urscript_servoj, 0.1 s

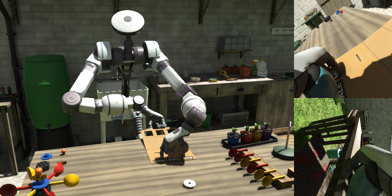R joints 77 32 -97 126 -1 -58 12, 528 111 835, 71 -4 -70, 7 100 2, 37, tips 22 19 153, 22 98 155, 8 54 93. L joints 78 18 -46 54 82 -82 -74, 850 87 841, 1 0 -100, 7 100 0, 69, tips 22 3 153, 22 -118 154, 8 -55 93. Torso joints 489. Base. Camera 1944 -346 1502, -93 25 -28, 26 97 -1
servoj([1.3415, 0.5646, -1.7010, 2.1940, -0.0202, -1.0151, 0.2125]) # right
rq_move(175) # right
set_thumb([0.022, 0.019, 0.153]) # right
set_index([0.022, 0.098, 0.155]) # right
set_middle([0.008, 0.054, 0.093]) # right
servoj([1.3679, 0.3201, -0.7987, 0.9344, 1.4229, -1.4279, -1.2994]) # left
rq_move(108) # left
set_thumb([0.022, 0.003, 0.153]) # left
set_index([0.022, -0.118, 0.154]) # left
set_middle([0.008, -0.055, 0.093]) # left
set_torso([0.489])
set_base([0.000, 0.000, 0.0000])

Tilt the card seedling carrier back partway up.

servoj([1.4155, 0.5694, -1.6727, 2.2312, 0.0820, -1.0414, 0.1913]) # right
rq_move(174) # right
set_thumb([0.021, 0.018, 0.153]) # right
set_middle([0.009, 0.054, 0.093]) # right
servoj([1.3650, 0.3177, -0.7945, 0.9227, 1.4285, -1.4243, -1.3119]) # left
rq_move(112) # left
set_thumb([0.022, 0.001, 0.153]) # left
set_index([0.021, -0.118, 0.154]) # left
set_torso([0.488])
